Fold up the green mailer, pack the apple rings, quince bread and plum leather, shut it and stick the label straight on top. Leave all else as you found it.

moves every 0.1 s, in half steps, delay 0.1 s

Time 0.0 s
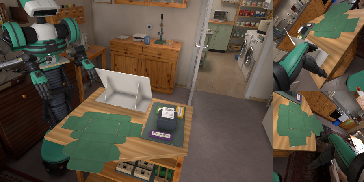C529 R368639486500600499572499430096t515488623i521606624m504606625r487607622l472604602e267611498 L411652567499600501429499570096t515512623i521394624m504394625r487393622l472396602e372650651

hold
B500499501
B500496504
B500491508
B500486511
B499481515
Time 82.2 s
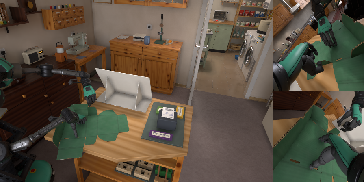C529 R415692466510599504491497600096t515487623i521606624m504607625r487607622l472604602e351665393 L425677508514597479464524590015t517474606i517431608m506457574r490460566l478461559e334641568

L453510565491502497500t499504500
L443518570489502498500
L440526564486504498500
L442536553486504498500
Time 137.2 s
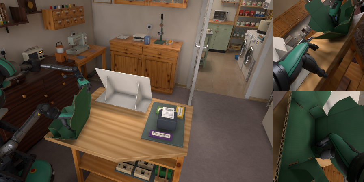C529 R411686458537589472563498577000t517541624i523554625m507551625r490543556l478542551e342672382 L405682552524592469443539572096t515512623i524394624m506394625r490460566l479461559e299639590

L485500464
L484496455500498500500
L483496451500496500500
L483492448497490500500
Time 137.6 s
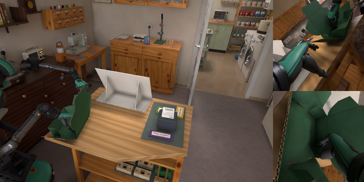C529 R411686458537589472563498577000t516541624i523554625m507551625r490543556l478542551e342672382 L402681544525592470442539572096t515512623i524394624m506394625r490460566l479461559e297638591

L484490450494484500500
L484486450490480499500
L483486448490478499500
L483486448490474499500
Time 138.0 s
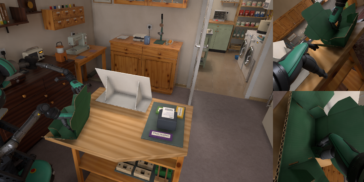C529 R411686458537589472563498577000t516541624i523554625m507551625r490543556l478542551e342672382 L399678535528591469434542563096t515512623i524394624m506394625r490460566l479461559e293636592

L483488448490474499500
L483492457492474500500
L485498464493476502500
L485500467493476502500
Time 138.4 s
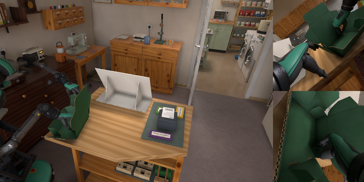C529 R411686458537589473563498577000t516541624i523554625m507551625r490543556l478542551e342672382 L395676525534589470424545547096t515512623i524394624m506394625r490460566l479461559e290633593

L483502465493474502500
L483502465493470502500
Rt495527487m498491495 L485500464493468502500
L486500462493468502500
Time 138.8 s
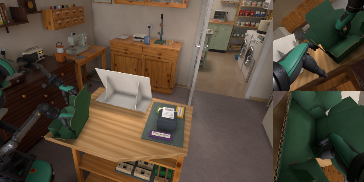C529 R411686458537589472563498577000t516541624i523554625m507551625r490543556l478542551e342672382 L392676518538588473416546530096t515512623i524394624m506394625r490460566l479461559e289634593

L488500469494472500500
L491500478496480499500
L497502489497490500500
L498502496500496500500
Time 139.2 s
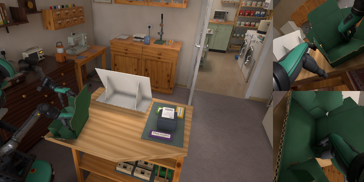C529 R411686458537589473563498577000t515541624i523554625m506551625r490543556l478542551e342672382 L390675512543587476412547513096t515512623i524394624m506394625r490460566l479461559e291639592

hold
hold
L503504500500500500500
L500504497500496500500
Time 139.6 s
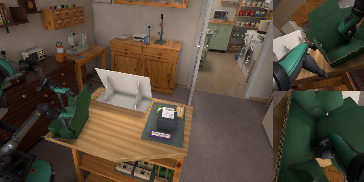C529 R411686458537589473564498577000t515541624i523554625m506551625r490543556l478542551e341672382 L390675512543587477412546512096t515512623i524394624m506394625r490460566l479461559e292639591

L498504493499490501500
L497502486497478500500
L497502480497470500500
L495502479497466500500
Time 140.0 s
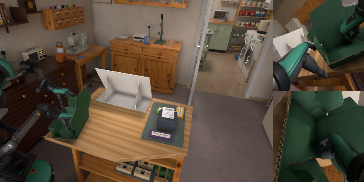C529 R411686458537589472564498577000t515541624i523554625m506551625r490543556l478542551e341672382 L389675510545587480411546502096t515512623i524394624m506394625r490460566l479461559e294642590

L497502480497466500500
L497502483499472499500
L497502489499480499500
hold
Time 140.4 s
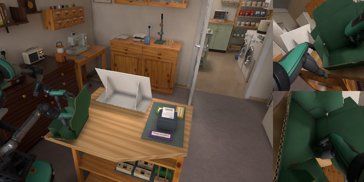C529 R411686458537589473564498577000t515541624i523554625m506551625r490543556l478542551e342672382 L389675507549586489413547482096t515512623i524394624m506394625r490460566l479461559e302653585

hold
hold
L501504499501500499500t500495501i500508501m500506500
L503504497503500497500t500489501i500514501m500512500
Rt494527487 L504502496503500494500t500489501i500514500m500513500
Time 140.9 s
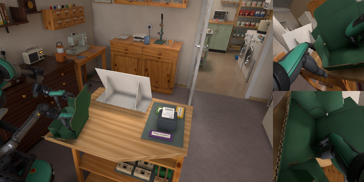C529 R411686458537589473564498577000t515541624i523554625m506551625r490543556l478542551e341672382 L388675507550586490414547480095t515509624i524400625m506397625r490460566l479461559e304655583

L507500496502502489500t500487500i500511500m500513500
L508502494501504487500t500494500i500505500m500505500
L507502493502508486500t500499500i500503500m500505500
L507502490504520487500t500488501i500506500m500504500r500500499l500500499
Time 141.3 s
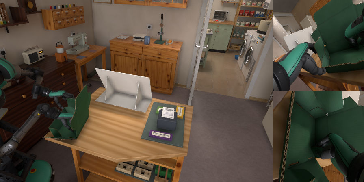C529 R411686458537589473564498577000t515541624i523554625m506551625r490543556l478542551e342672382 L390674506556582490418554482070t515497624i523413625m506411625r490460566l479461559e304656583

L508504488502532489500t501475499i500511500m500510499r500500497l500500497
L508504488501538490500t502467496i500514499m500513498l501500497
L508504488501540490500t501480498i501509500m500507499r500500497
L508504488501540493500t501486497i501513498m500509499r500500497l501499498
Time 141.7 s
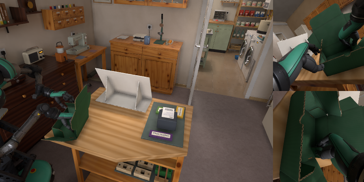C529 R411686458537589472564498577000t515541624i523554625m506551625r490543556l478542551e341672382 L391674503559578478421561504036t515474623i522422625m506424624r490460563l479461556e298650587

L508506488501540496500t501497499i501510499m500506500r500500497l500500498e486462517
L508508488503540500500t501502500i501506500m500503501r500500497l500500498
L508510491504538504500t501501500i501504500m500501501l500499498
L505510494502528504500t500502501i501501501m500500501r500499498
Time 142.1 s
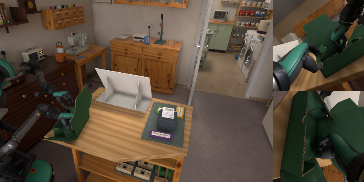C529 R411686458537589472564498577000t514540624i523554625m506551625r490543556l478542551e341672382 L392675501553577465425562524031t515475623i523429625m506428624r491460560l479461554e296645589

L506506497500518503500t500502500
Lm500499500r499499500l500500501
Lt500502501r499499502l500500502
Lt500502501i500499500m500498501r500500503l500501503
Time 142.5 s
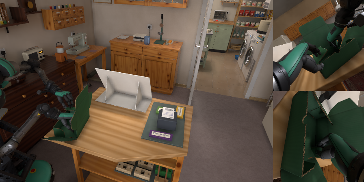C529 R411686458537589472564497577000t514540624i523554625m506551625r490543556l478542551e341672382 L393675500548578460427561532034t515478624i523430626m506428625r490459560l479459554e296642590

Lr500500503
Lm500499500
L503506500501500501500t500503500i500497500m500498500r500500502l500500502
L503506500504502504500t500507500i500492500m500494500r500500502
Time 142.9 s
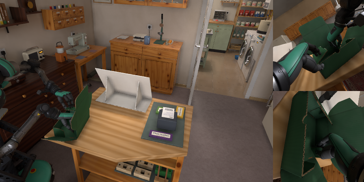C529 R411686458537589472564497577000t514540624i523554625m506551625r490543556l478542551e342672382 L393675500547578460427561532037t515480624i523429625m506426625r490459563l478460556e296642590

L504506498506502508500t500510500i500488500m500490500r500500502l500500502
L507506498510502512500t500508500i500490500r500500502
L510508495515504514500t500505500i501493500m500495500
L510508495518506516500i501496500l501500501
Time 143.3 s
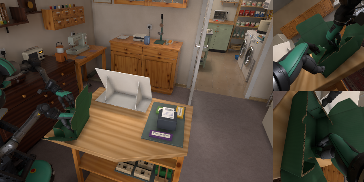C529 R411686458537589472564498577000t514540624i523554625m506551625r490543556l478542551e342672382 L393675500542583464424554536058t515489624i523416625m506417625r490459565l478460558e299640590

L508510494518506519500
L508510494519506521500
L510510495518504519500i500501500
L508508497515504517500i500502500
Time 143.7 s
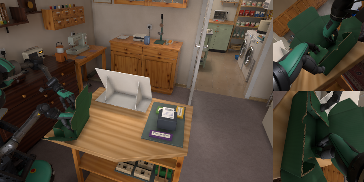C529 R411686458537589472564497577000t514540624i523554625m506551625r490543556l478542551e342672382 L395677499528592474420537546061t515491624i524414625m506416625r490459566l479460559e308635588

L506508497510504512500
L504506498506502508500
L504506498
L503506500501500501500m501499501
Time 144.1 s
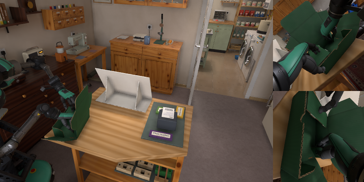C529 R411686458537589472564497577000t514540624i523554625m506551625r490543556l478542551e342672382 L395677499522595479418530549060t515491624i524415625m506416625r490459566l479460559e311633587

hold
Lt499499500
Lm500499500
R500512503 L504508498504500504500
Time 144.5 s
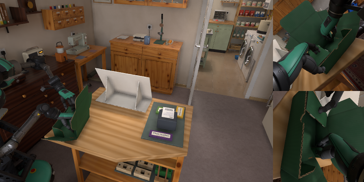C529 R411686458537589472564497577000t514540624i523554625m506551625r490543556l478542551e342672382 L395677499522595479418530550061t515491624i524415625m507416625r490459566l479460559e311633587

L506514497512498508500
L507518496516498509500
L507520496519496509500
L506514497513498507500
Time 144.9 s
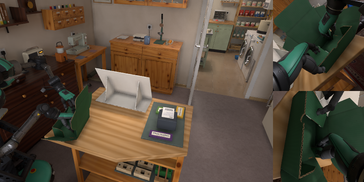C529 R411686458537589472564497577000t514540624i523554625m506551625r490543556l478542551e341672382 L395679498517598487417522551061t515491624i524415625m507415625r490459566l479460559e314633585

hold
Lt499498500
R500512503
Lt499497500m499501501
L503508503500496500500e500492500
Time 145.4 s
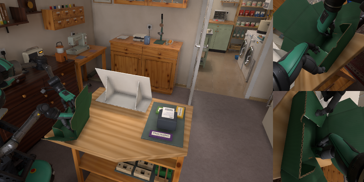C529 R411686458537589472564497577000t514540624i523554625m506551625r490543556l478542551e341672382 L395680498516598491416518551062t515492624i524415625m507415625r490459566l479460559e317633584

L503508503499492499500
L503508506496484499500
L502508510494476497500
L503508514494470495500m499502500
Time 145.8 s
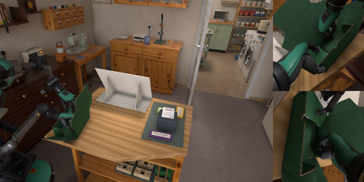C529 R411686458537589473563497577000t514541624i523553625m506552625r490543556l478542551e341672382 L396680499518598491412521542060t514490624i524415625m507413626r490459566l479460559e317633584

L503508514493466493500t501500500m499504500
Rt498527487i497486493 L502508513493464493500t501501500
L502508513493464493500m499505500
Ri498489494m499486493 L502506513493466493500m499506499
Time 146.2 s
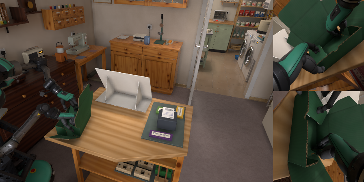C529 R411686459537589473563497577000t511541624i523550624m506554626r490543556l478542551e341672382 L396681501525596491406526523061t515490624i524415625m507413626r490459566l479460559e316636584

L503506511493470493500t500501500
Rt503527487i498491495m498485492 L502508510496476496500m498506499
Ri498494497m495484491 L502508507497482497500
Rt506527488i498495498m495483491
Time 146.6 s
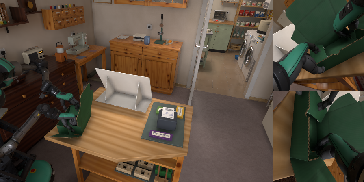C529 R411686459537589473563497578000t508541623i523548622m510555626r490543556l478542551e341672382 L396681502531595492405531505060t515490624i524415625m507415625r490459566l479460559e316639583

hold
Rt508527488m495482491
hold
Lm498505500
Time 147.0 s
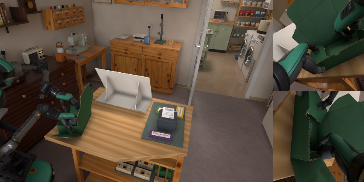C529 R411686459537589474563497578000t508541623i523548623m508556626r490543556l478542551e341672382 L396681502531595492405532503060t515491624i524415625m507415625r490459566l479460559e317640582

Rt510527487i498494497m497481489 Lm497505500
Lt500505500i500495500m497499500
Rt511527487 L500504506502502504500t500508500i500493500m497495500
L500504506502506507500m498494500e500484503
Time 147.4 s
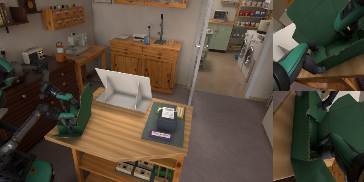C529 R411687459537589474562497578000t508541623i523549623m507556626r490543556l478542551e341672382 L396681502531595492405531503064t515493624i524413626m506415625r490459566l479460559e317640582

Rt512527487m498480489 L499502504503512511500m498495501
L497504503505518513500
Rt513527487 L497504503508524515500m499499501
R503508494 L500504506508530515500
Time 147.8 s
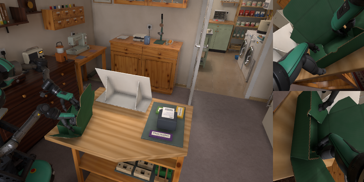C529 R411687459537589473563497578000t509541623i523549623m505556626r490543556l478542551e341672382 L395681503524597493404525514076t515498624i524408625m505406626r490459566l479460559e316637583

L503502511508534515500m500502500
Rt514528487m500481490 L506500514508538515500
L506500514510538515500m500503500
L508500515509538514500m501504500
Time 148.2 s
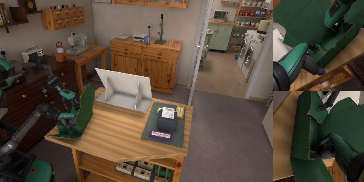C529 R411687459537589473563497578000t509541623i523549623m505556626r490543556l478542551e341672382 L395680505511599495410512542076t515499624i524408625m505406625r490459566l479460559e316632584

Rt515528487i498493497 L509500514509540514500
L509500514509540511500m500505500
Rt516528486 L512500511509540508500
L514502511509540505500
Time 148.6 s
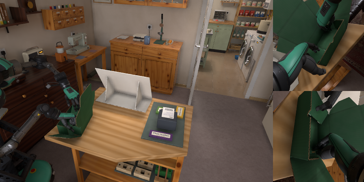C529 R411686459537589473563497578000t509541623i523550623m504556626r490543556l478542551e341672382 L397679508503600500425502566076t515499624i524408625m506407625r490459566l479460559e318630583

L514502511509542505500m500504500
L514502511510540504500e524492487
L514502511509538503500e526490484
R501508496499502501500t517528486i498492496m500481489 L513502509509534503500
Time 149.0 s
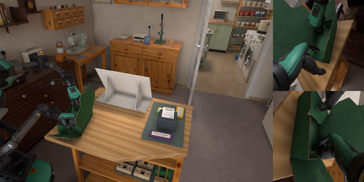C529 R411686459537589473563497578000t510541623i523550624m504556626r490543556l478542551e341672382 L399679510501600505444497583075t515499624i524408625m506409625r490459566l479460559e321630581

L509502508506524503500
Rm499480488 L506504505503514503500
Rm497478487
Lm500502501
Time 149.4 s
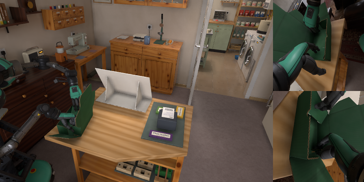C529 R411686458537589473563498578000t512541624i524550623m508555626r490543556l478542551e341672382 L400678511500600507459494591075t515499624i524408625m506409625r490459566l479460559e325630579

hold
Rt517528485m498479487 Lm499501501
hold
Lt500497500i500502500m499504500
L503506503501504499500t500492500i500508500m500509500
L504508501499510499500t500488500i500512500m500512500
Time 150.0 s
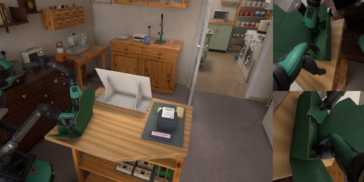C529 R411686459537589473563498578000t512541623i524550623m507555626r490543556l478542551e341672382 L400678511500600507459494591074t515498624i524409625m506409626r490459566l479460559e325630579

L509508503497518497500t500488500i500512500
L510508504494526497500t500489500i500512500m500499500
L513508504494532497500t500491500i500505500m500497499
Rt518529486m498478487 L514508502493536496500t500498500
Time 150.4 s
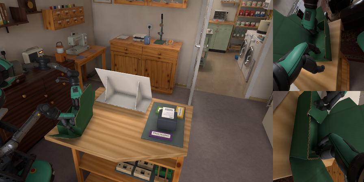C529 R411686459537589473563498578000t512541623i524550623m507555626r490543556l478542551e341672382 L402679511503600504471497596050t515484624i524423626m507414626r490459566l479460559e326632578

L516510501494538495500t500498500i499501500
L516510501493536496500i499503500m500503500
L514510500490528496500t500495499i499505499m500505500r500500499l500500499
L510510498487520499500r500500498l500500498
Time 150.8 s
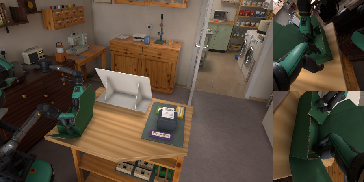C529 R411686459537589473563498578000t512541624i524550624m506555626r490543556l478542551e341672382 L405679510506600497496503600048t515480624i524423626m506411625r490459566l479460559e330635574

L510512498484514499500
L507512498484512499500t500497500i499505500m500503500r500500498
L508510497484510499500t500497500
L507510496486510500500i500505500
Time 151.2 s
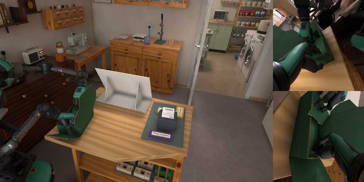C529 R411686459537589473563498578000t513541624i524550624m506555626r490543556l478542551e341672382 L406680509506598484510515598038t515475624i524427625m506417625r490459563l479460557e333639570

L507510498489506500500t500497500i500505500m500502500
L504510498494504500500t500497500i500505500m500503500l500500499
Rt517530484m499479487
L504508501500500500500t500507501i500497500m500509500r500500502l500500502
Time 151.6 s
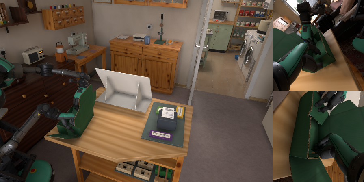C529 R411686459537589473563498578000t513541624i524551624m506554626r490543556l478542551e341672382 L407681508505597477515522596032t515472624i524430625m506419625r490459563l479460557e333640569

Lt500508501l500500502
L501506501r500500502
Lt500502500i499499500r500500502l500500501
hold
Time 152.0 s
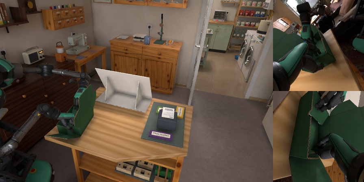C529 R411686459536589473563498578000t513541624i524551624m506555626r490543556l478542551e341672382 L407681508505597476515523596037t515479625i524427625m506427625r490459565l478460558e334641569

Lt500496500m500501500
L504506501503502500500t500494500m500501500
L507506501507506498500i501500500m500501500e514482491
L511506500514510497500t500495500m500501500
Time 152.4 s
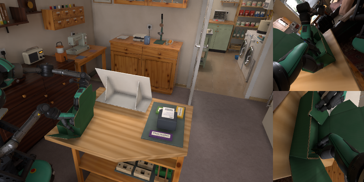C529 R411686459536589473563498578000t513541624i524551624m506555626r490543556l478542551e341672382 L407681508505597477516522596034t515475625i523426625m506426625r490460566l478460559e334640568

L514508497521512495500t500495500m500501500
L517512497527508495500
L517512497530504495500t500496500
L516516498529500492500t500496500
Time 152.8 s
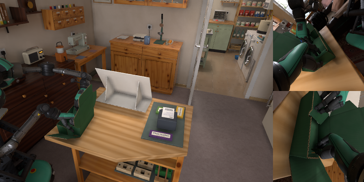C529 R411686458536589473563498578000t513541624i524551624m506554626r490543556l478542551e341672382 L410682508507599491523507597029t515469625i524425625m507426626r490460566l478460559e338637564

L513516498527502492500t500496500
L507518498522504494500t499496500i499501500
L503516497515506495500t499496500
L501516499510506498500t500496500
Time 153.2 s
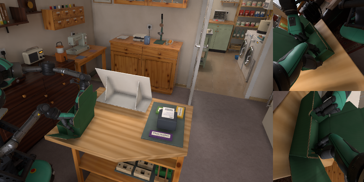C529 R411686459536589473563498578000t514541624i524551624m506554626r490543556l478542551e341672382 L412685508512599508525489596024t515465625i524425625m507426626r490460566l478460559e341634561

L501510499t501496498i500503499m500503499
L500508500t502487495i500508499m500507498r500500498l501500498
L500508500500502500500t502479491i499512498m499511497r500500497
Lt502476490i499512498m499511497l501500497
